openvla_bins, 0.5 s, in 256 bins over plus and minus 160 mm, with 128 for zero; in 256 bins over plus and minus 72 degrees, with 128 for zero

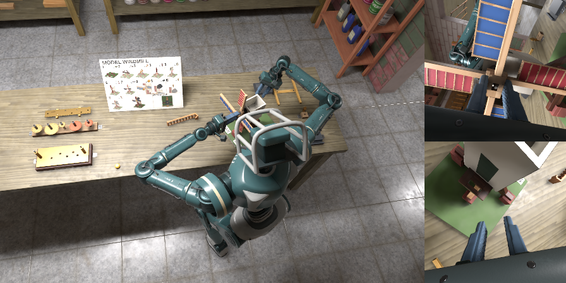R 257 -253 1584, -43 62 66, -90 -27 -33, 28. L 116 -127 1460, 84 -45 31, -8 46 88, 23. Base. Camera 1472, 7 -46 -88

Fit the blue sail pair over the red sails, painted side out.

128 128 128 128 128 128 64 133 125 130 128 128 128 0 128 128 128
